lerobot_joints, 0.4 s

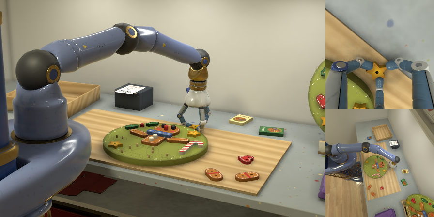R joints 7 78 -35 43 38 67 46, 665 -203 8, 0 0 -100, 21 -98 0, 32, tips 0 -24 132, 21 11 132, -21 12 132. Torso joints 541. Base. Camera -1009 -859 650, 86 41 -30, 43 -90 2
{"j1.pos": 6.7, "j2.pos": 78.3, "j3.pos": -35.0, "j4.pos": 42.7, "j5.pos": 37.6, "j6.pos": 66.7, "j7.pos": 46.4, "grip.pos": 22, "thumb_x.pos": 0.0, "thumb_y.pos": -24.4, "thumb_z.pos": 131.8, "index_x.pos": 20.7, "index_y.pos": 11.5, "index_z.pos": 131.9, "middle_x.pos": -20.9, "middle_y.pos": 11.5, "middle_z.pos": 131.9, "t1.pos": 541.1, "forward.pos": 0.0, "left.pos": 0.0, "turn_left.pos": 0.0}

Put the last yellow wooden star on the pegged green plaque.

{"j1.pos": 5.5, "j2.pos": 75.3, "j3.pos": -37.3, "j4.pos": 44.7, "j5.pos": 38.9, "j6.pos": 68.8, "j7.pos": 45.4, "grip.pos": 21, "thumb_x.pos": 0.0, "thumb_y.pos": -24.9, "thumb_z.pos": 132.1, "index_x.pos": 19.8, "index_y.pos": 11.6, "index_z.pos": 131.7, "middle_x.pos": -19.9, "middle_y.pos": 11.8, "middle_z.pos": 131.5, "t1.pos": 540.5, "forward.pos": 0.0, "left.pos": 0.2, "turn_left.pos": 0.0}
